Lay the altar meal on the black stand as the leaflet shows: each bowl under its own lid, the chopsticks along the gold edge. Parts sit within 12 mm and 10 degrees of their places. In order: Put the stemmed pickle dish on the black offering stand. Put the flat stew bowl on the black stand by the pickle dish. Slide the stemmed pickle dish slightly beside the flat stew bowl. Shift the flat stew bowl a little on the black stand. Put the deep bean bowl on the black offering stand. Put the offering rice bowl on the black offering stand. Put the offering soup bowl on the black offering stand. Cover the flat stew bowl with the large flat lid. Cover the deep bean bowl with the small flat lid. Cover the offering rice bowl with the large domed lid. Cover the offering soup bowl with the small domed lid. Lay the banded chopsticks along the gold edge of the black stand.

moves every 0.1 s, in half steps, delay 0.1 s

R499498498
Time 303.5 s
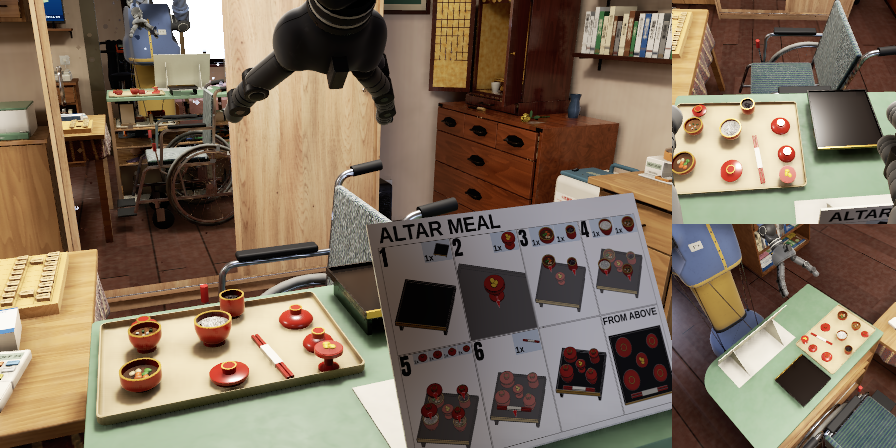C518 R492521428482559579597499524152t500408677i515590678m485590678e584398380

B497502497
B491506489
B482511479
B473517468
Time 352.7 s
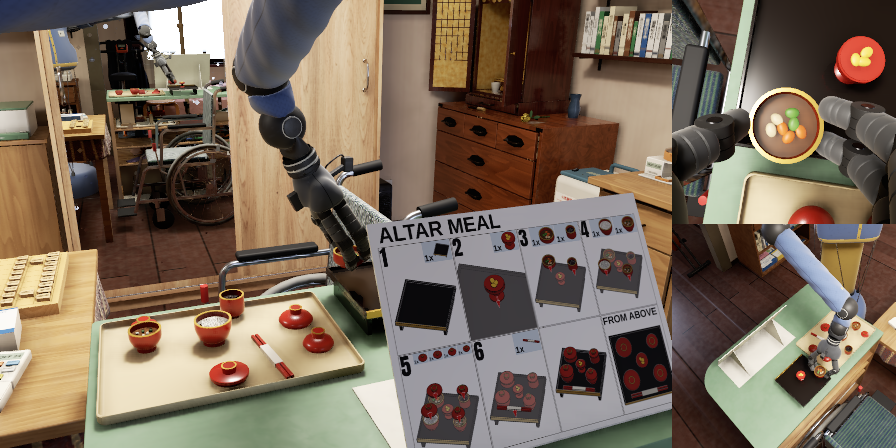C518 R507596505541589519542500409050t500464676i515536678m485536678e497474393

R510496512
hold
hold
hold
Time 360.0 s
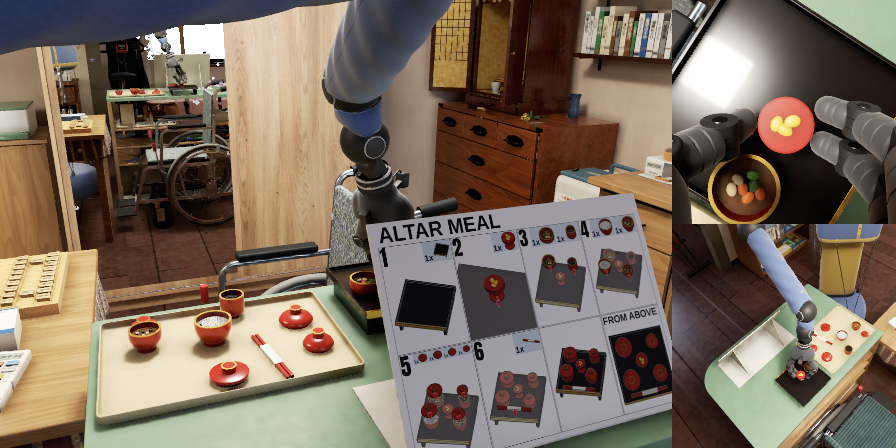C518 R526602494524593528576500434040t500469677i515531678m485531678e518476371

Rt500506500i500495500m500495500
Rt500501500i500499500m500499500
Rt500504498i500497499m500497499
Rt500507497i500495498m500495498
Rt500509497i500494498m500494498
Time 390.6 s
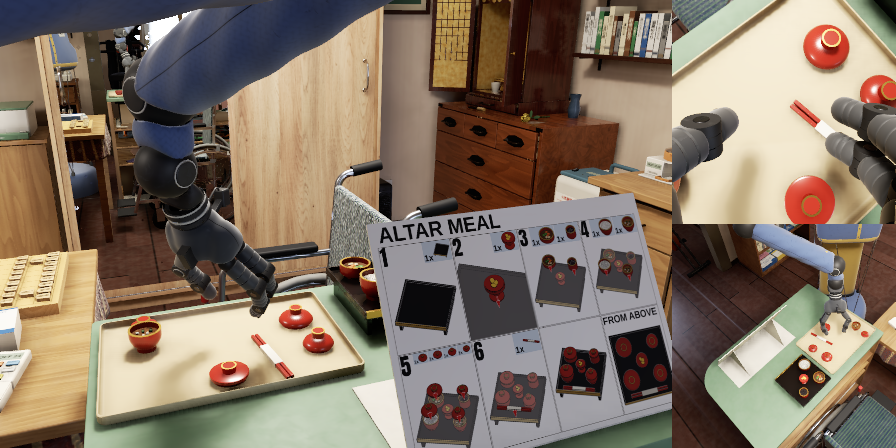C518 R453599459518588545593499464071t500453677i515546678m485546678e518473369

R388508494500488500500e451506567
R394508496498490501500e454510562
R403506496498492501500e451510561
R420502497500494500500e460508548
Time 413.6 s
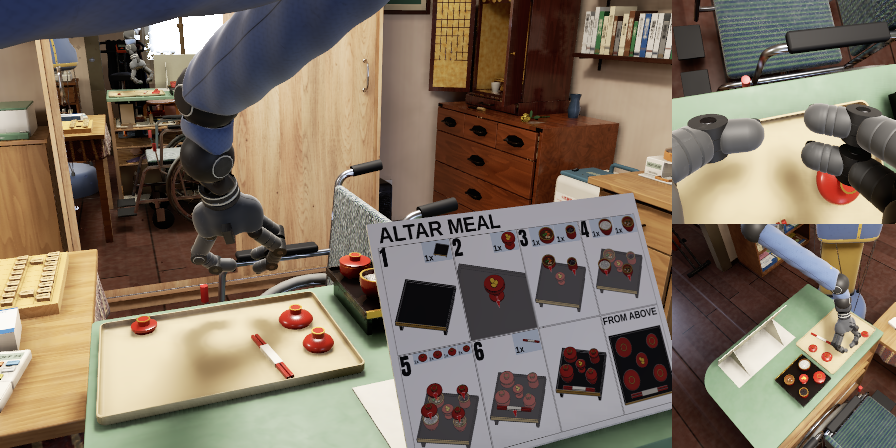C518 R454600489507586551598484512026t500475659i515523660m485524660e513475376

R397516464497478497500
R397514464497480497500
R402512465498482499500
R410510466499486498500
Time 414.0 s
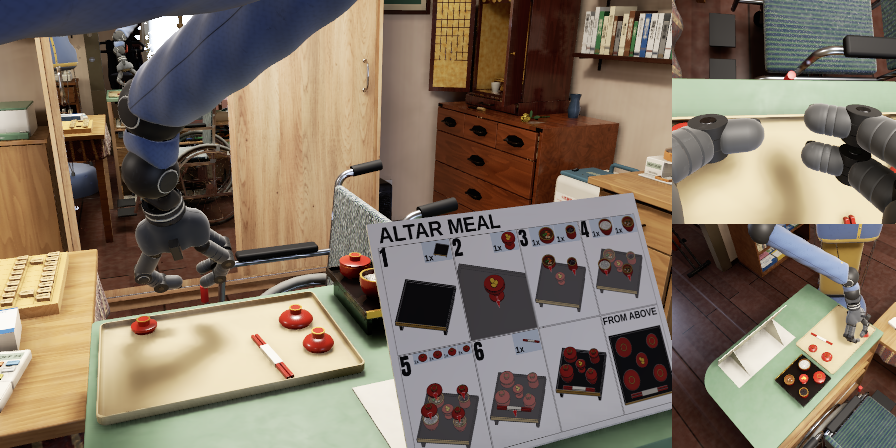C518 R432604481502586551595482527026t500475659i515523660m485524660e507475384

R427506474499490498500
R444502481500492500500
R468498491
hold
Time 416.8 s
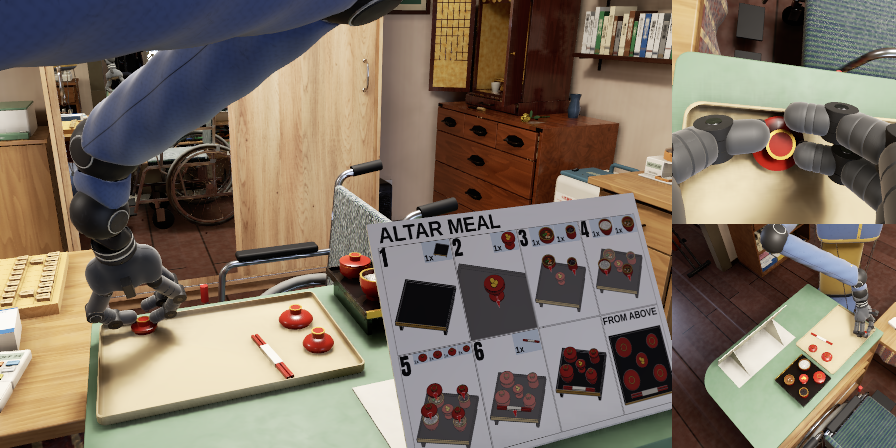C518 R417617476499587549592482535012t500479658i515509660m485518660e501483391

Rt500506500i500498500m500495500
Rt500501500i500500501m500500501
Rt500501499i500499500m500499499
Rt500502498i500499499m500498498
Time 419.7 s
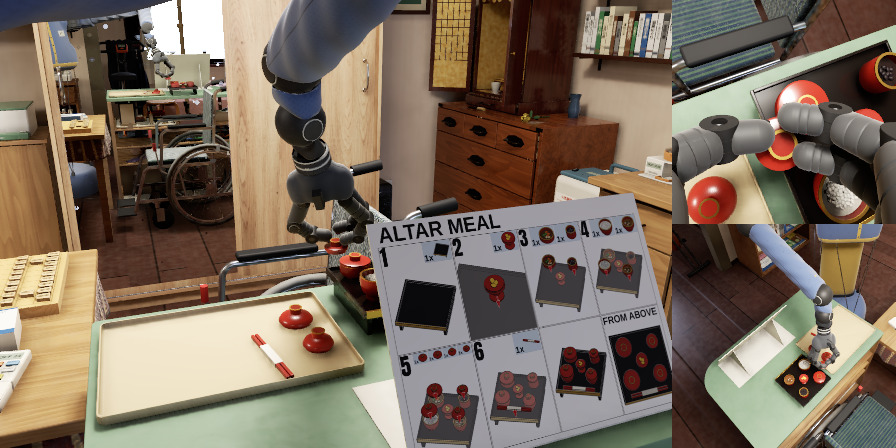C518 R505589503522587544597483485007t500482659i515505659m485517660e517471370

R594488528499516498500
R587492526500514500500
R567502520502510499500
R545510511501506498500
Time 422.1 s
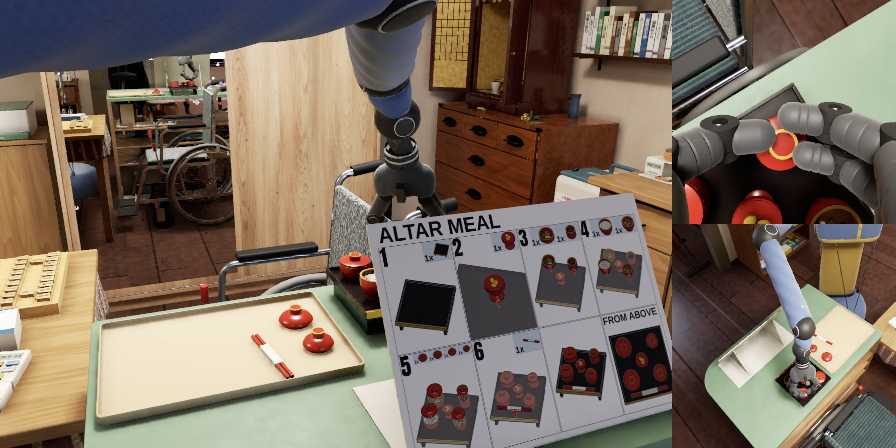C518 R535597519518591536596492474007t500482659i515505659m485517660e510484382

hold
hold
hold
hold
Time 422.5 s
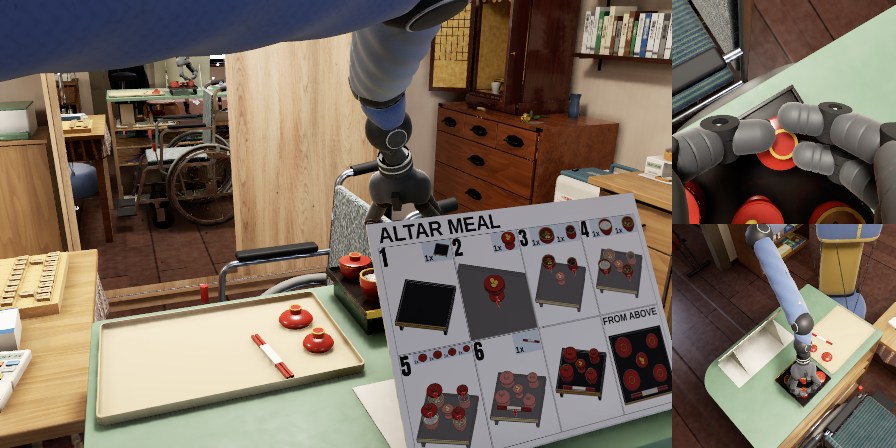C518 R535597519521588542596490473007t500482659i515505659m485517660e513484379

Rt500503499m500497500
Rt500501500m500499500
Rt500499500i500501500m500501500
Rt500498500i500503500m500502500
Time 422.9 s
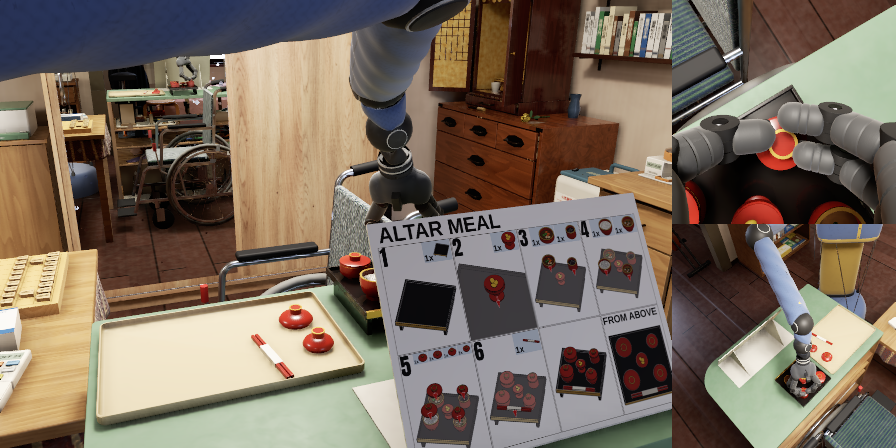C518 R535597519521588542596490473007t500482659i515505659m485518660e513484379

Rt500496500i500504500m500504500
Rt500495500i500505500m500505500
Rt500493500i500516501m500510500
Rt500496500m500510500
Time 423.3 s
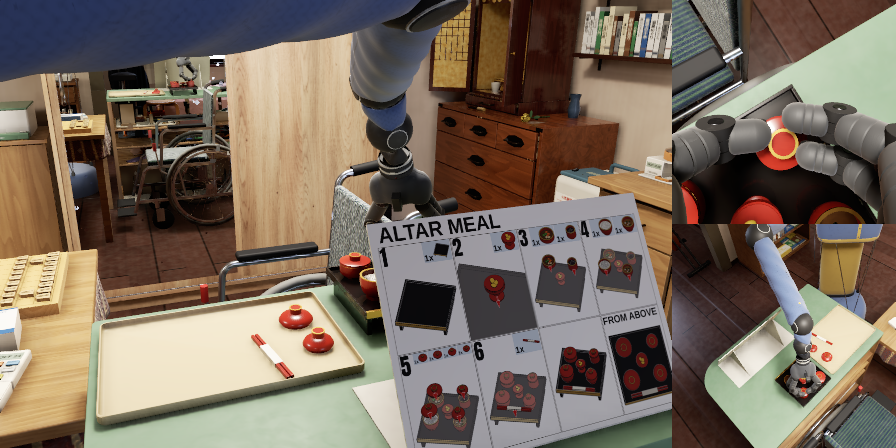C518 R535597519521588542596490473015t500478659i515509659m485522660e513484379

Rm500506500
Rm500499500
R496492499m500495500
R496478499m500495500
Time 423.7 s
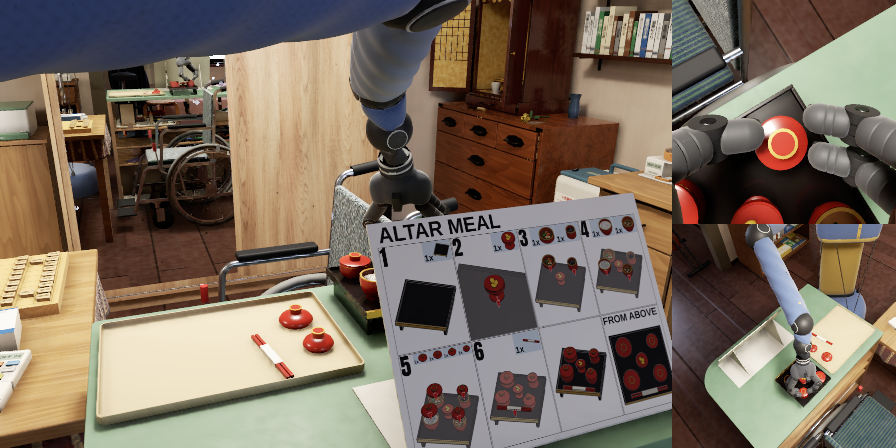C518 R535597519521588542596490473028t500474659i515523660m485528660e513484379

R492462494
R471462480
R445470462
R425486452501498498500
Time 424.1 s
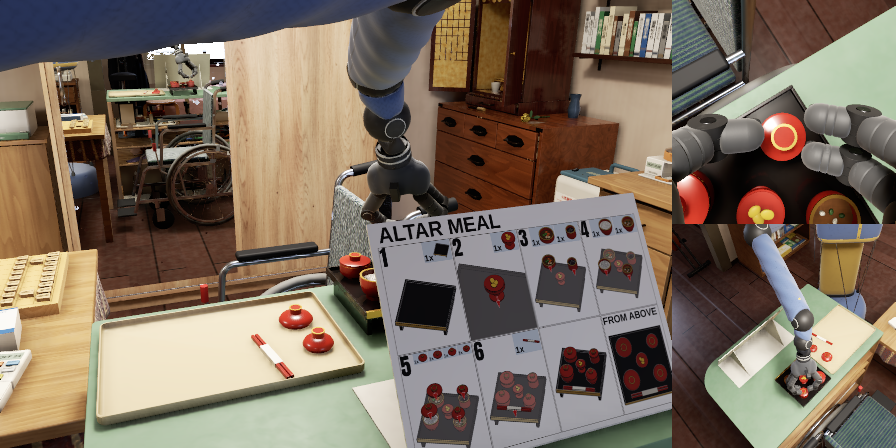C518 R531591516521588542596490473027t500475659i515523660m485524660e516478374

R417498446501498496500
R414506443499498496500
R414510443499496496500e509490483
R412514443499496496500
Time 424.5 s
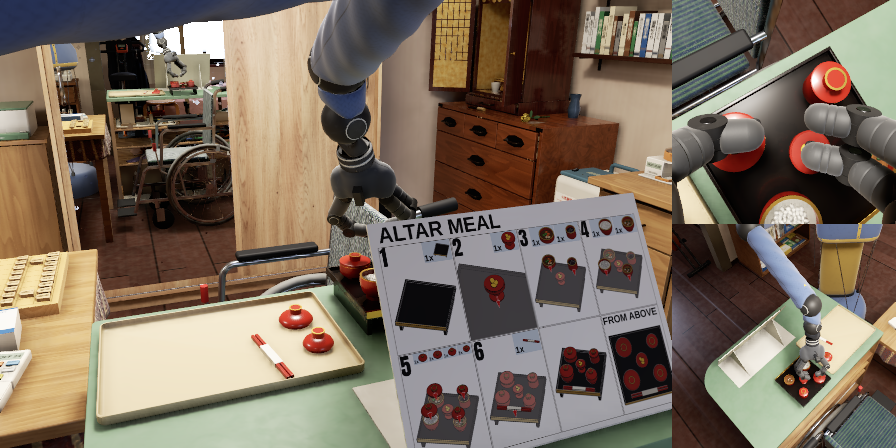C518 R514591504524587543596487474026t500475659i515523660m485524660e520474368

R412516443499498496500
R414520443499498496500
R418524443499496496500
R424528450
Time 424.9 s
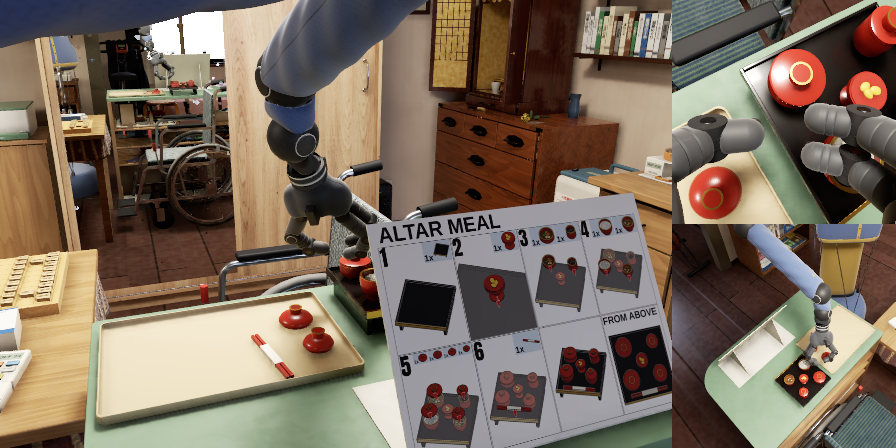C518 R496595491526586545596483476026t500475659i515523660m485524660e520474367

R435530457499498498500
R451530469e494516514
R466528479499500498500e494516514
R483518491e497514509
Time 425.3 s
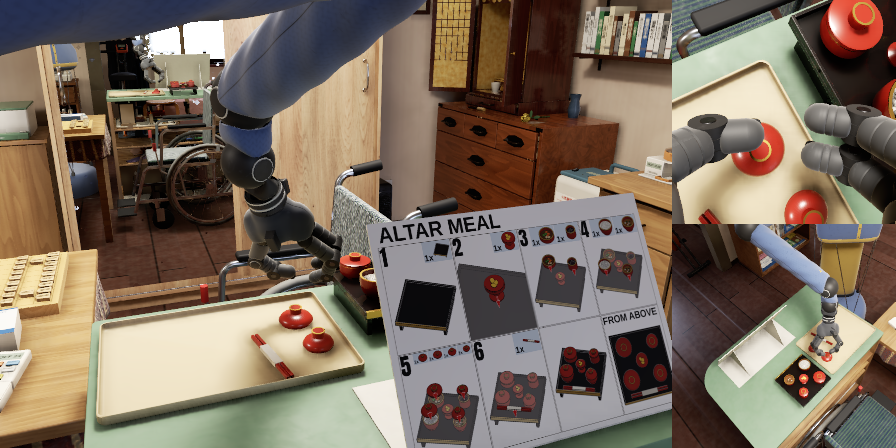C518 R484602483527585545596482478026t500475659i515523660m485524660e519476369

Re501510502
hold
hold
R496512499
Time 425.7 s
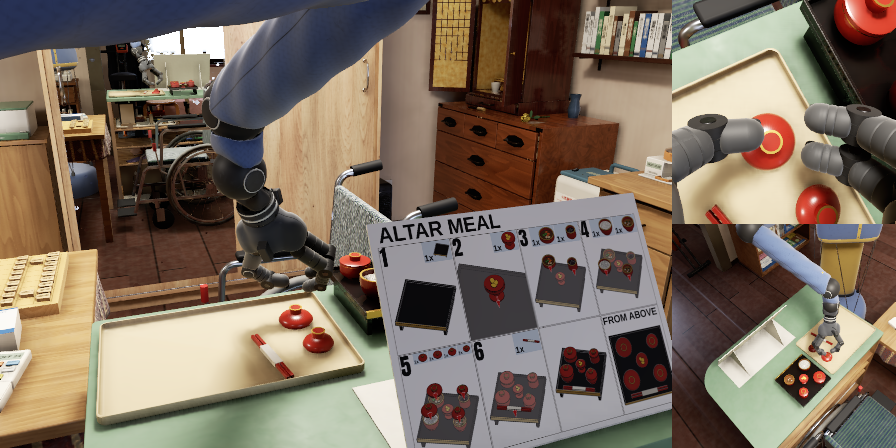C518 R483604482527585545596482478026t500475659i515523660m485524660e519477369

R496528499498498501500
R496536499
R498534501
R498530499
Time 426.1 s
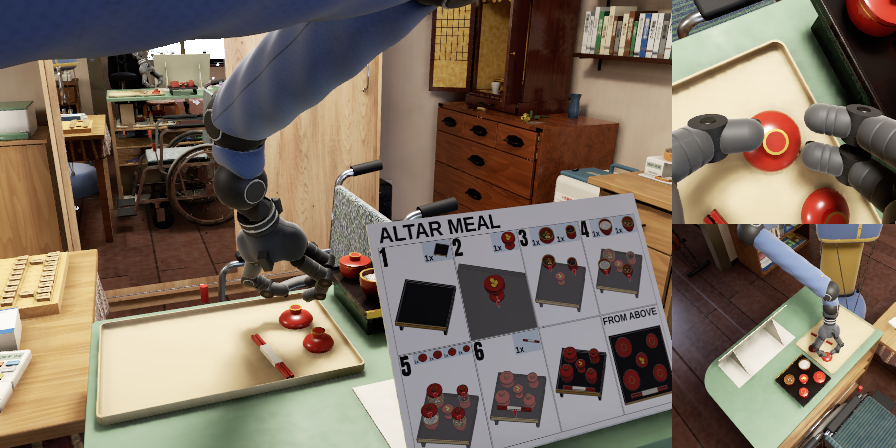C518 R483610482526586544596482479026t500475659i515523660m485524660e519482371

R497522497
hold
R498502499
hold
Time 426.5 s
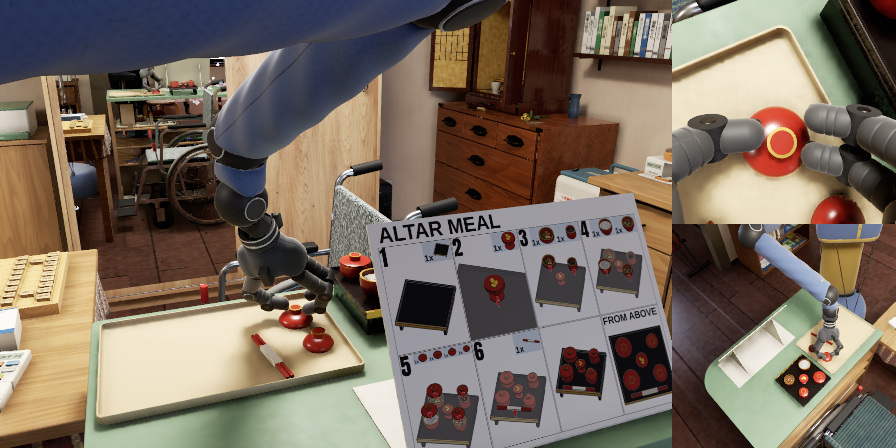C518 R483615482526586544596482479026t500475659i515523660m485524660e519484372

hold
Rt500504500i500496500m500496500
Rt500505500i500495500m500495500
Ri500495500m500495500
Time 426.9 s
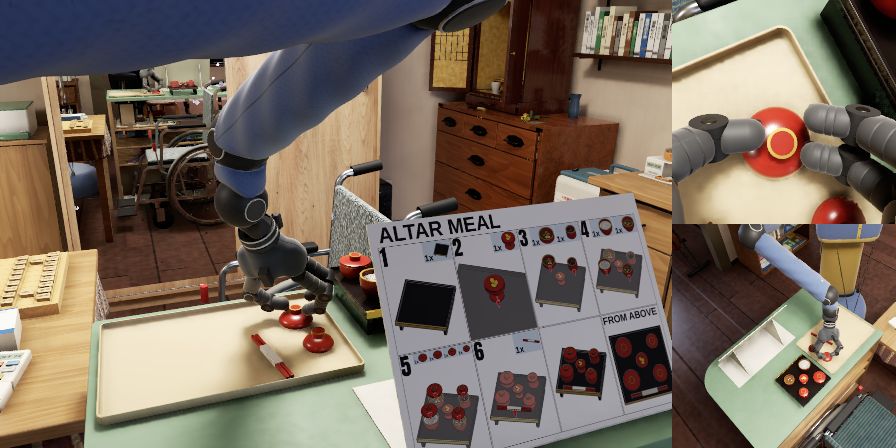C518 R483615482526586544596482479021t500477659i515521660m485521660e519484372

R498496499t500504499i500495500m500495500
Rt500503499i500495500m500495500
Rt500499500i500495500m500499500
Ri500495500
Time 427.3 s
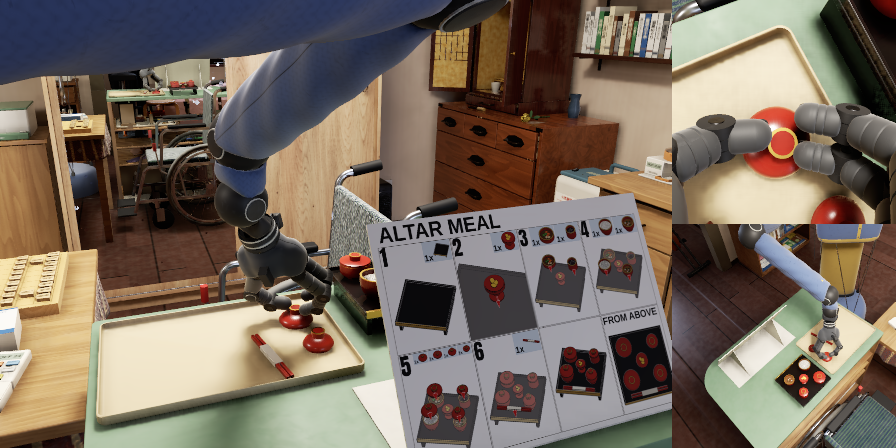C518 R483615482526586544596482479014t500480659i515515660m485518661e519484371

Ri500495500
Ri500495500
Ri500495500
Rt500503499i500500499m500498499
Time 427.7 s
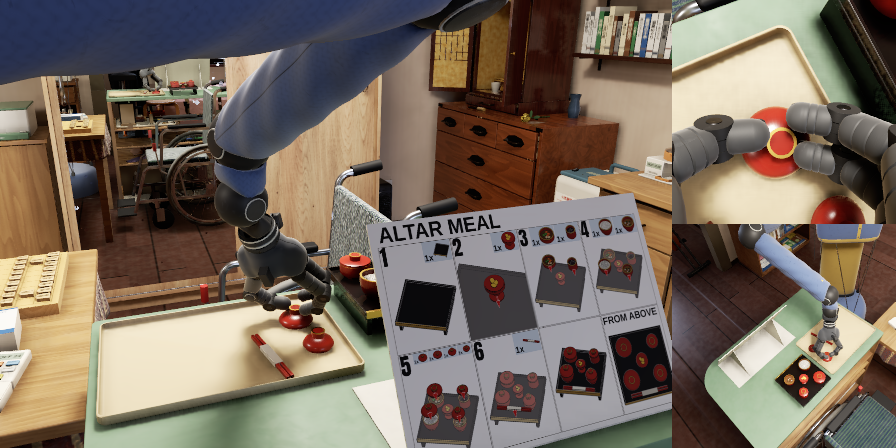C518 R483615482526586544596482479013t500478659i515509660m485518660e519484371

Rt500504498i500500499m500497499
Rt500504498
Rt500504499i500499500m500496499
hold
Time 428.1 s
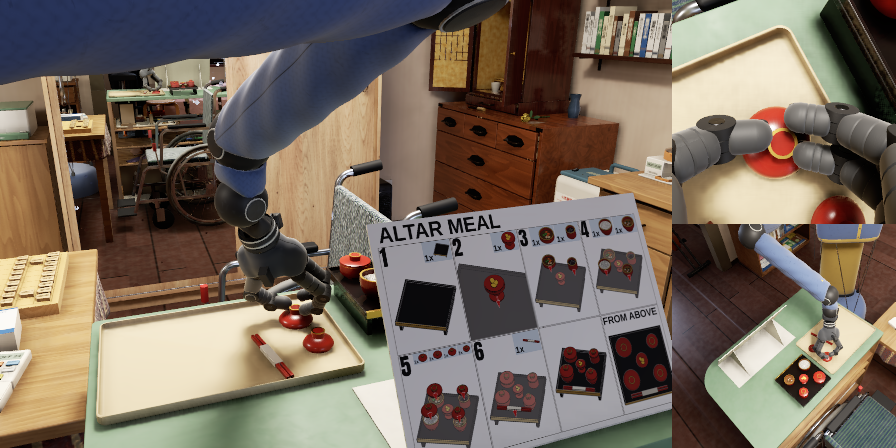C518 R483615482526586544596482479011t500480658i515509659m485518660e519484371

hold
Ri500499500m500495498
R498494499t500503499
R498480501
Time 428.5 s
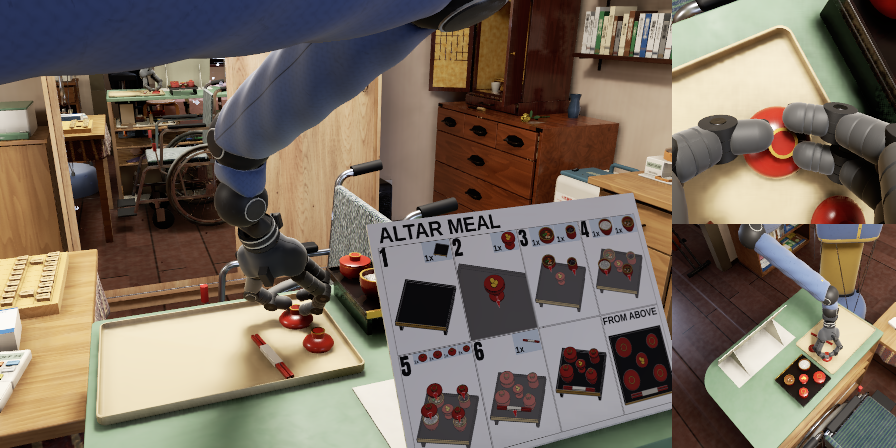C518 R483615482526586544596482479009t500481659i515508659m485517661e519484371

R500464500e499476496
R512446498e504468486
R526434496499502498500
R546430492500504500500
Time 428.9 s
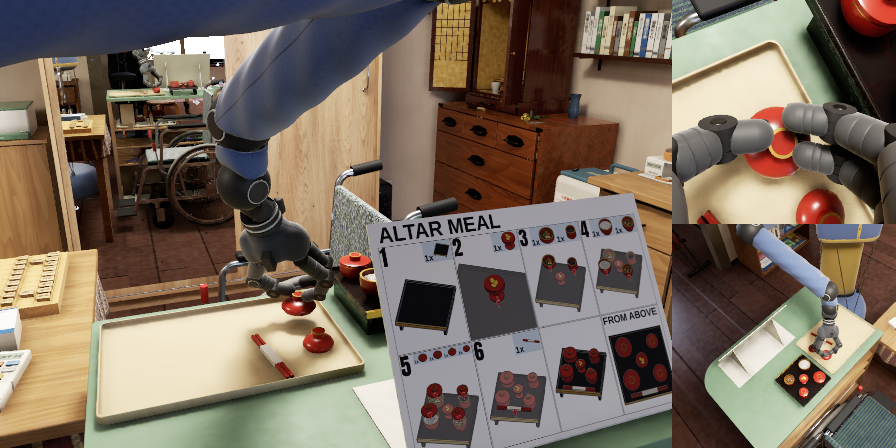C518 R486605482527586544596481478009t500481659i515508659m485517661e520477368

R560430492500504500500
R569432492500504500500
R570438491500506500500
R569446492
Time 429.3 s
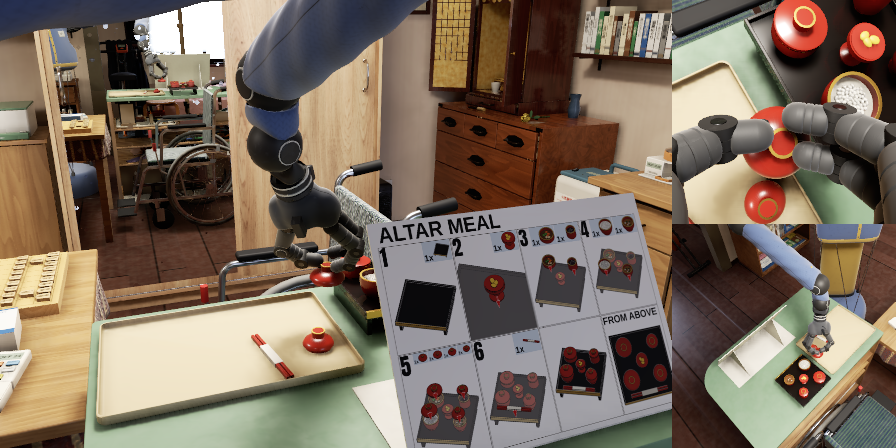C518 R501591480528585544595482475009t500481659i515508659m485517661e525470358

R562460492499504498500
R548482494e509494481
R532502495
R516506497500502500500
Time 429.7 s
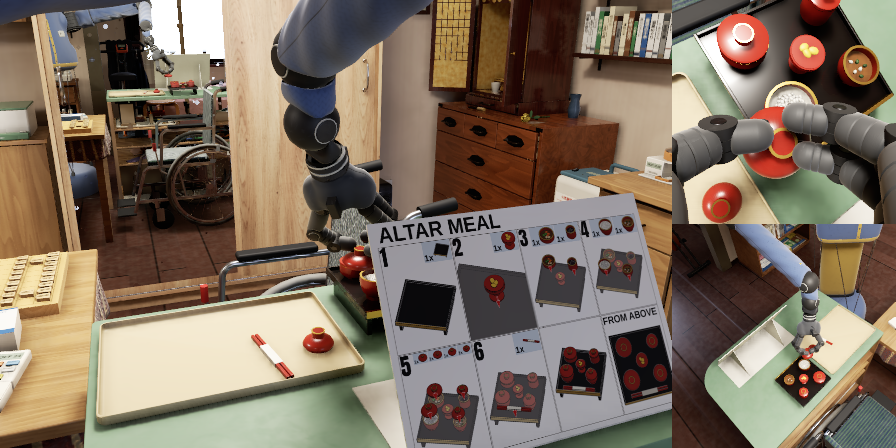C518 R512587479529585543595481473009t500481659i515508659m485517661e528468352

hold
R498498499
hold
R498498501
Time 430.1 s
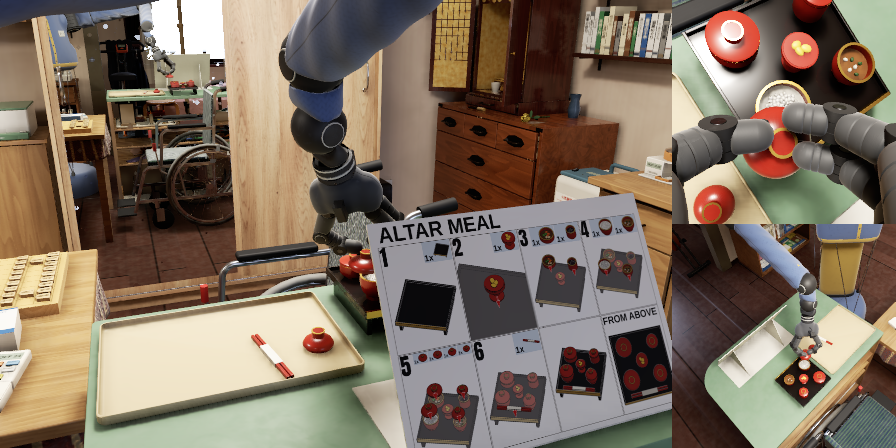C518 R513588479529586543594482472009t500481659i515508659m485517661e528468352

R505498511496500501500
R512502519493500504500
R514504525492500507500
R516506524490498507500
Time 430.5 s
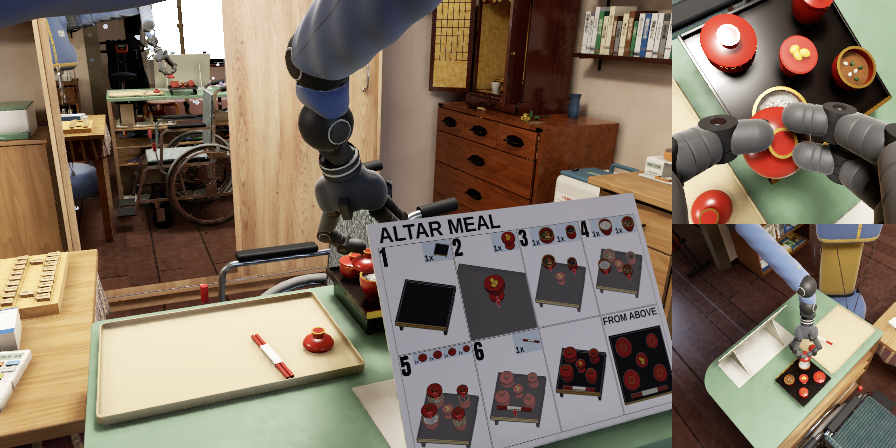C518 R515589483527588539595483473009t500481659i515508659m485517661e526469355

R515506521491498505500
R509508516493500504500
R505510509495500504500
R502512506
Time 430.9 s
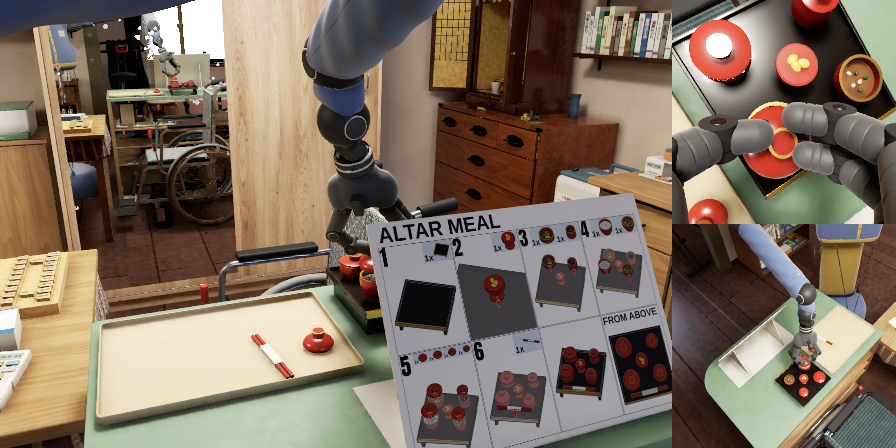C518 R518591486523591534596485475009t500481659i515508659m485517661e524471360

R501510502498500501500
R499506502
R501502504
R502502506
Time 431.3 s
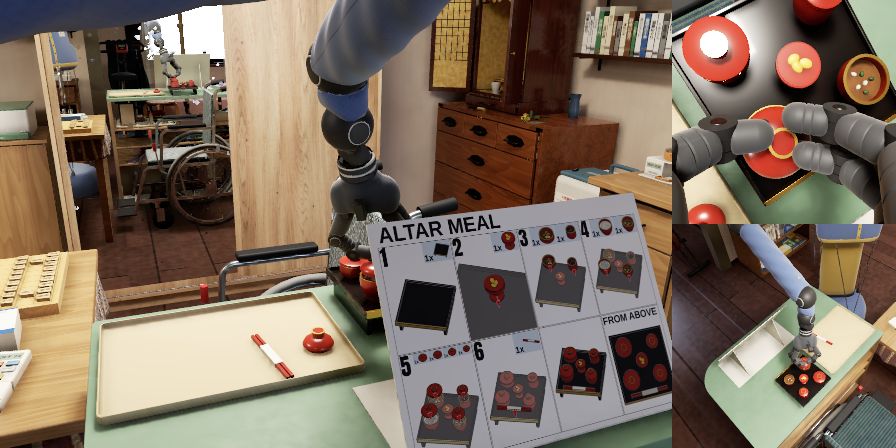C518 R518594487522592533596486475009t500481659i515508659m485517661e523472361

R499502502507500496500
R495502497512500490500
R493502492515500489500
R491502492517500488500
